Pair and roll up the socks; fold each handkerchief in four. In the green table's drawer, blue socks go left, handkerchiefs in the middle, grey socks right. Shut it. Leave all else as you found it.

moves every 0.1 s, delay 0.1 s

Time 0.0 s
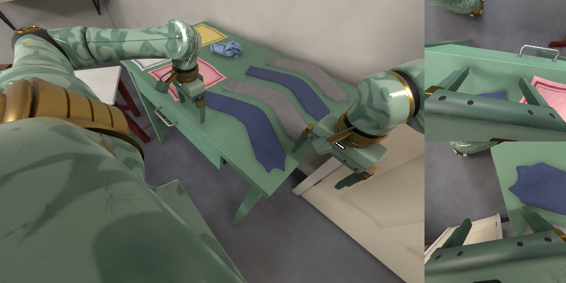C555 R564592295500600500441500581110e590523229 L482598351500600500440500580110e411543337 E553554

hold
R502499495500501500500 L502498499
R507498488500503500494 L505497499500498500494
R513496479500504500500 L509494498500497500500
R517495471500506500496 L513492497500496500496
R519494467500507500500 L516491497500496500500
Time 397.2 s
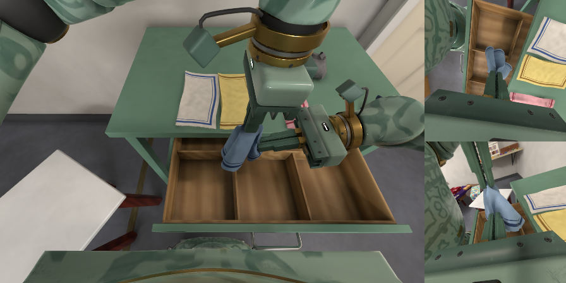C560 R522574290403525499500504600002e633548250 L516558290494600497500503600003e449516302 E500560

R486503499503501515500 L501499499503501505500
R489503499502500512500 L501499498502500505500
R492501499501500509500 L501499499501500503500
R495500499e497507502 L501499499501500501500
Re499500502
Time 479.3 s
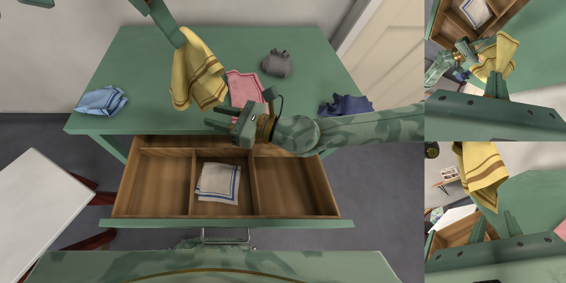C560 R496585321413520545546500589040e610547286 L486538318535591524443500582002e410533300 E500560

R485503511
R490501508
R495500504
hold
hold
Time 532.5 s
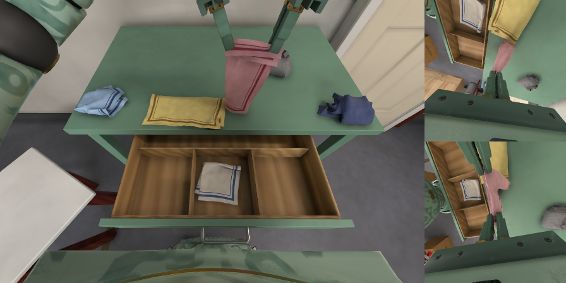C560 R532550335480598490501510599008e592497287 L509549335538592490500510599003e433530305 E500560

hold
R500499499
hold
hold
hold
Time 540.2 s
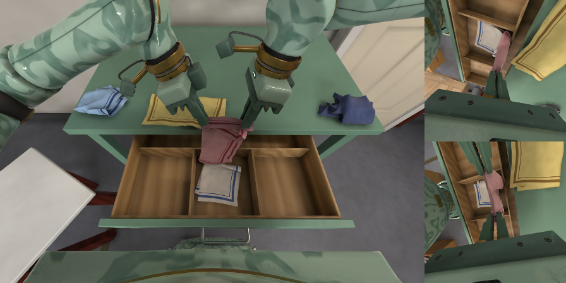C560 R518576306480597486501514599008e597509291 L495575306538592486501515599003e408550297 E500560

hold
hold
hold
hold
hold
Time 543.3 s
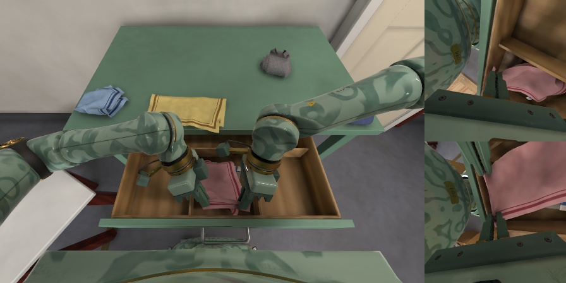C560 R518610266480586453501549587008e596535297 L496610267537581455501548588003e404578282 E500560

hold
L500499500500500500500
L500499500
hold
R500499500 L500499500
R500493504501499500500 L499493504501500500500
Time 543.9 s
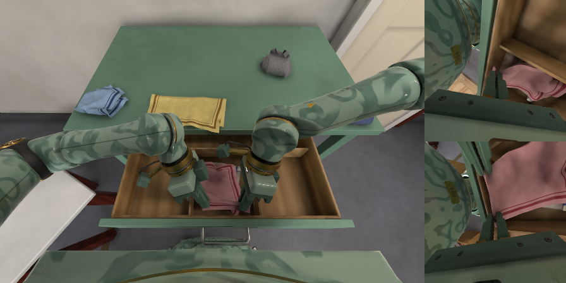C560 R518610266480586453501549587008e596535296 L496610267537581455501548588003e404578282 E500560

R500486510503499500500 L499485510503500500500
R499477517505500500500e502477498 L500475517505500500500
R499469523506500500500 L500468523506501500500
R501466527508500499500 L501466527507501500500
R502467528509500499500 L502466528508500500500e505475516
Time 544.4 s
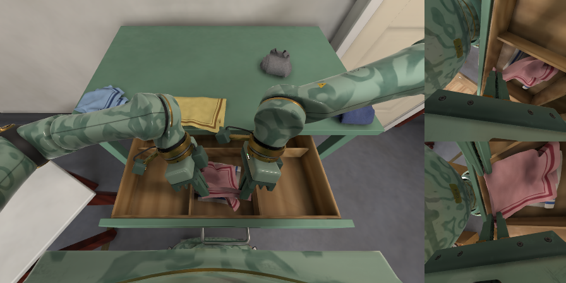C560 R518599275480589459500541591008e597524295 L495598275537585461501541591003e405567290 E500560

R502469529509500500500 L502467529509500500500
R502468531509500500500 L502468531509500500500
R502468531509500500500 L502468531509500500500
R502468529509500499500 L502467528509500500500
R503465525509500499500 L503464525509500500500
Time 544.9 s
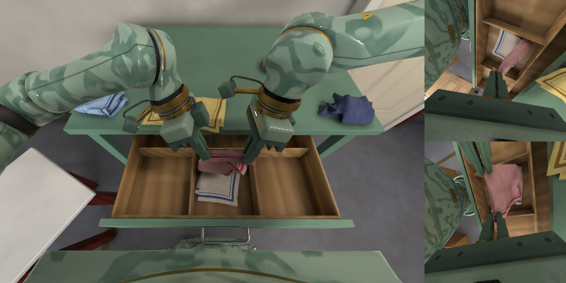C560 R519581291480595475501526597008e599511290 L497580291537590475501526597003e408553297 E500560

R505462521507500500500 L505461522507500500500
R508458519506500500500 L508457518506500500500e512469510
R512456517506500499500 L512455516506500500500
R515458515506500499500e507478482 L515458515506500500500
R517462515505500500500 L517462515506500500500
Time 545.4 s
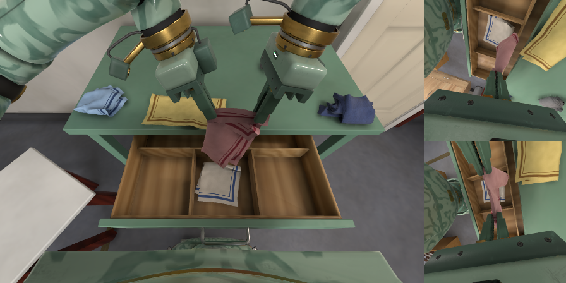C560 R523561301481597486501514599008e602502284 L500560301537592486501515599003e413538301 E500560

R518471518506500500500 L519471518507499499500
R520481522507500499500 L520480522507499499500
R523487528508500499500 L523487528508500499500
R526490532508500500500 L526491532509500500500
R528493535509500500500 L529493536510500500500
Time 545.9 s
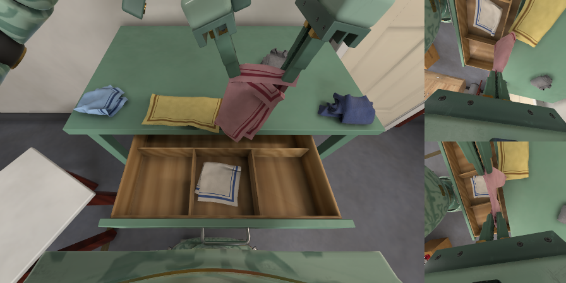C560 R535546314481598499501501600008e608497276 L512546314537593498502502600003e429526304 E500560

R528495538509500499500 L529494539510500499500e535502503
R524496540510500499500 L525497541510499499500
R520499542510500500500 L520500543510499499500
R516504545509500500500 L517505546510499499500
R513510549509500499500e492506512 L514510549510499500500
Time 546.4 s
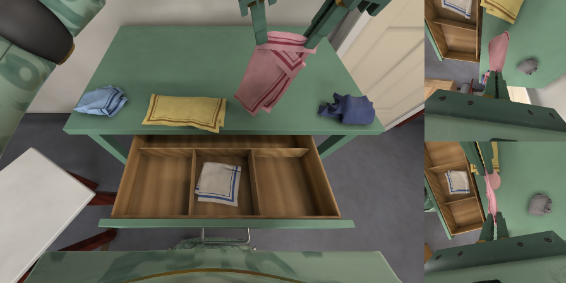C560 R548545335480597515500485599008e609500277 L526543336538592513502486599003e446527305 E500560

R510516542509500499500e494508511 L510516543510500500500
R506519530509500500500e499511508 L507520531510500499500
R503525512509500501500 L504526512509499499500
R501531495508500501500 L501532495508499499500
R499536483506500500500 L500538484507500500500
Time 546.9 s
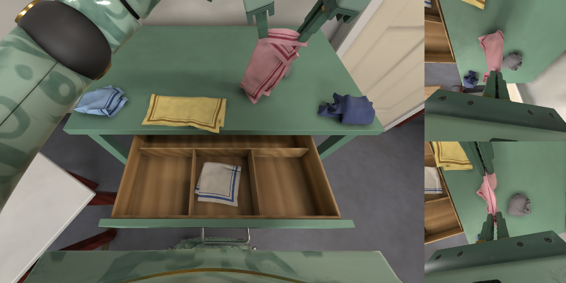C560 R552556351481594530500470595008e611507279 L530555351537589527501470596003e449536305 E500560

R497540478505500500500 L499541479506501500500
R498541477505500501500 L499541478504500500500
R499539477504500501500 L500539478503500500500
R499537477503499500500 L500538478503500500500
R499537477502499500500 L500538478
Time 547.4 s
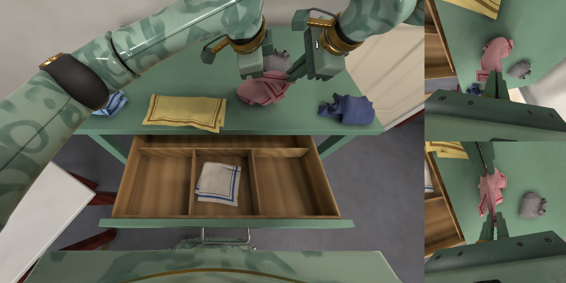C560 R552577340481590538501461592008e619517275 L530576341538586535501461592003e441552303 E500560

R499537478 L500537478501500500500
R499536480e506515498 L500536480
R499531483e504511499 L499531484501500500500
R500522488e503508499 L499523488
R500511494e500505501 L500512493
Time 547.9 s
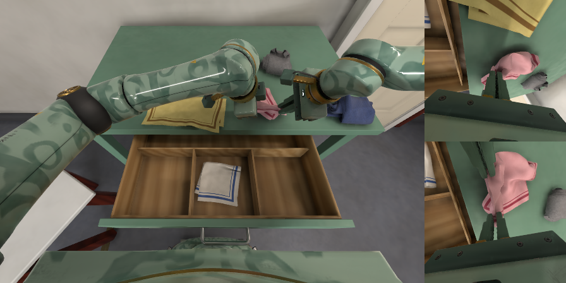C560 R552596331481590540500460592008e622524274 L530595331538585537501459591003e438564300 E500560

R500504497e501502500
Re500501500
R500499500501500500500
L500499499
hold
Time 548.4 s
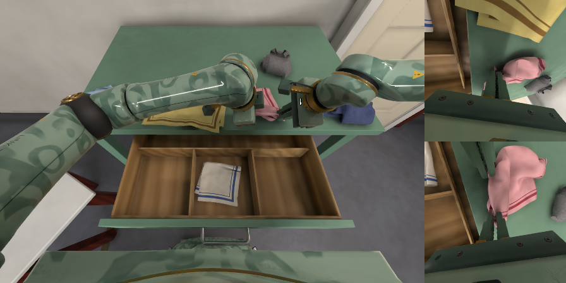C560 R552598330481590540500459591008e622525274 L530597330538585537501459591003e438564300 E500560

R500499499500500500510 L500499499500500500510
R500499498499500500503 L500499499500500500508
R500498498499500500525 L500498498499500500521
R500497497499500500500 L500497497
R500496496498500500536 L500496496498500500518
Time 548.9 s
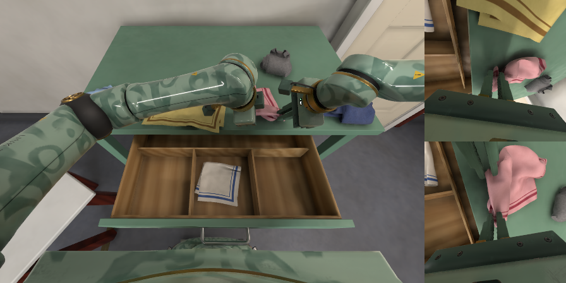C560 R552598329481590539500460592008e622525273 L530597330538585537501460592026e438564300 E500560

R500497496498500500500 L500496496
R500498497 L499497498499500500500
R500498498499500500500
L500499499
hold
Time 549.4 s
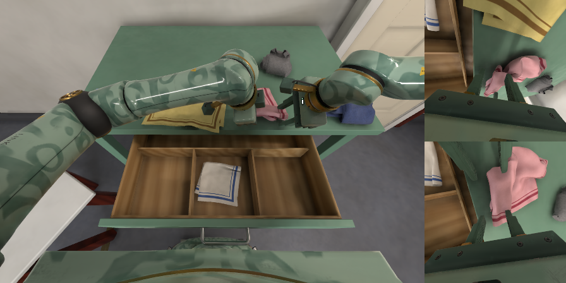C560 R552596328481591537500463593044e622524273 L530596328538586535501462593044e438563300 E500560

hold
R500490499497500500505 L500489498497500500505
R500480498494499500514 L499479497494499500514
R500473498491497499500 L497472495491497500500
R499472498490495499500 L496472494489495499500
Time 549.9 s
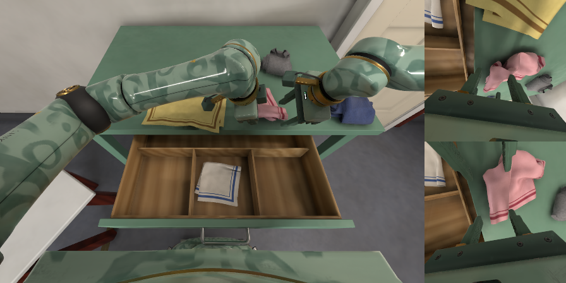C560 R552591327481593531499468595058e622520273 L529590328537588530499468595058e439558302 E500560

R496478499491490499500e492483505 L494478495491491499500
R493485502493486499500e489486509 L492485496493486499500
R489489506495484498500e486492514 L489489496494484499500
R486491509495484498500e482493518 L487491496495484499500
R482493512495484498500 L485493496495484499500
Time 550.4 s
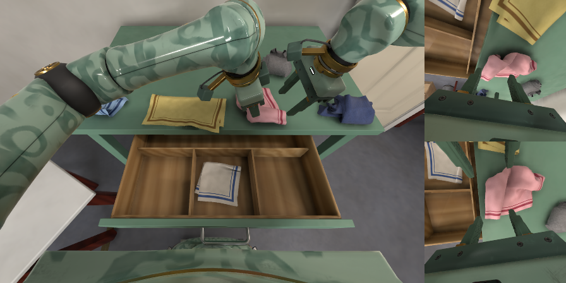C560 R548581329478597513477482596058e615514278 L525580325534591525477482596058e436550304 E500560

R480494513496484498500 L484494497495485499500
R480496512496485499500 L484495497495485499500e488494500
R479497512496484499500 L484496496495484498500
R479498511496484498500 L485498497496484499500
R479498509497484498500 L486499498496484499500
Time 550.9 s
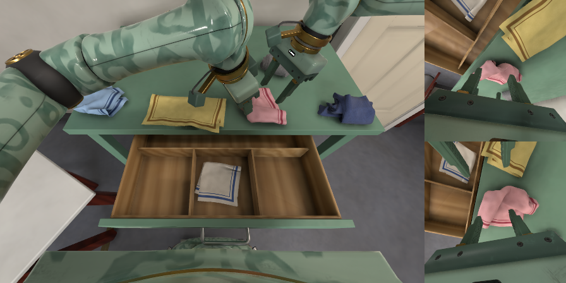C560 R537579335479598498449491586058e600512290 L517578323529592527450491586058e430545304 E500560

R479499508498484499500 L486500498497484499500
R479500508499484499500 L487500498498484499500
R478501508499484499500 L487501499499484499500
R477502508499483498500 L487502499499484499500
R477503508499484498500 L488502498499484499500
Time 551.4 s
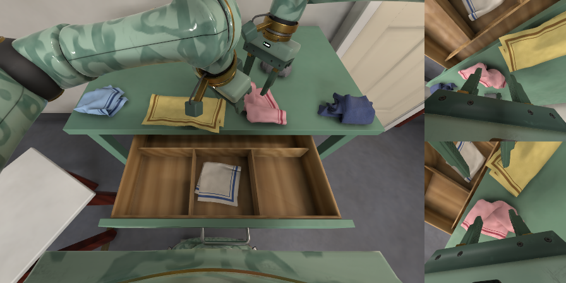C560 R525579340484598488425496566058e584513298 L509578323522592531426495567058e425541304 E500560

R476503508499484499500 L488503498498484499500
R476504507500484499500 L488503499498484498500
R476504506500484499500 L488504499499483499500
R476505505499483499500 L488505500499483499500
R476507505499483499500 L489507500499484499500e497499499
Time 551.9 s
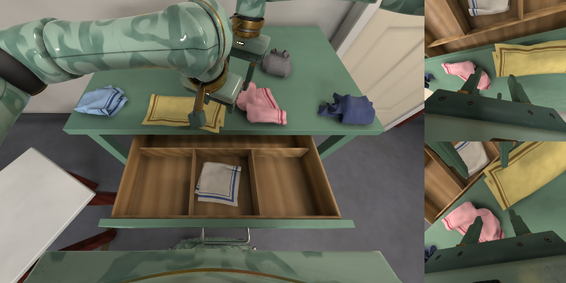C560 R512581344491598483409499541058e566516303 L503580323514592535409499541058e422537303 E500560

R476514504500484499500 L489514500499484499500
R478519503501484499500 L491519500499484500500
R482519503501487500500 L493519501500487500500
R487515502501491500500 L495515501500491500500
R494509500501495500500 L497508500500495500500
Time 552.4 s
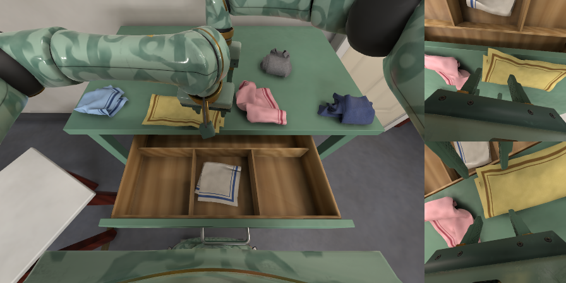C560 R501590346497598481401500514058e550524304 L498589324506593537401500514058e422540303 E500560

R498502500
hold
L500500499
L499501499500500501500
L495503496500499503500
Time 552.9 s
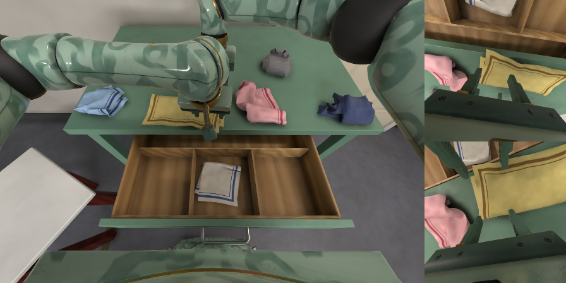C560 R500591346498598481401500511058e549524304 L497590324505593537401500511058e422540303 E500560

L490505494501499506500
L487511494501498509500
L488516495501498510500
L493516497500498507500
L498513498
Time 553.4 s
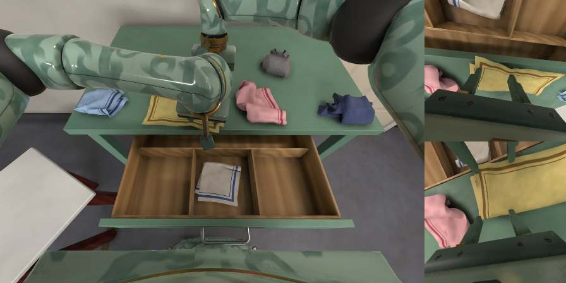C560 R500591346498598481401500511058e549524304 L492596322491592539401487508058e425539304 E500560

L500507499
hold
hold
L500500500
L501501500
hold
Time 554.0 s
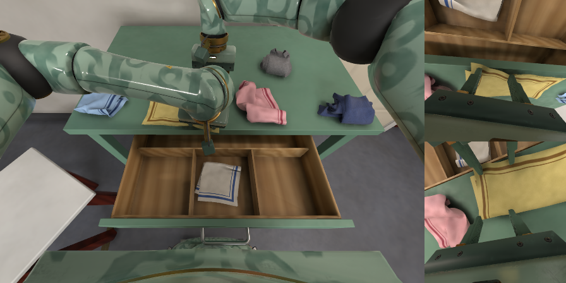C560 R500591346498598481401500511058e549524304 L492599322490592538401486508058e426540304 E500560

hold
hold
L502500502
L505500505
L506500506
L505500506
